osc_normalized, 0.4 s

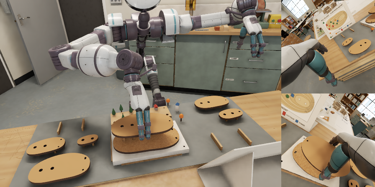R 905 -142 899, 1 0 -100, 100 -1 1, 119, tips 21 -15 151, 30 134 151, 6 133 153. L 605 474 1041, 0 0 -100, -100 0 0, 119, tips 21 14 152, 30 -130 154, 6 -130 154. Base. Camera 1500 -213 1393, -85 10 -51, 15 99 -6

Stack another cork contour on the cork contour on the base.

[-0.005, 0.007, -0.066, -0.001, -0.016, 0.000, -0.91, 0.000, 0.000, 0.000, 0.000, 0.000, 0.000, 0.000, 0.000, 0.000, 0.000, 0.000, 0.000, 0.000, 0.000, 0.000, -1.00, 0.000, 0.000, 0.000, 0.000, 0.000, 0.000, 0.000, 0.000, 0.000, 0.000, 0.000, 0.000]
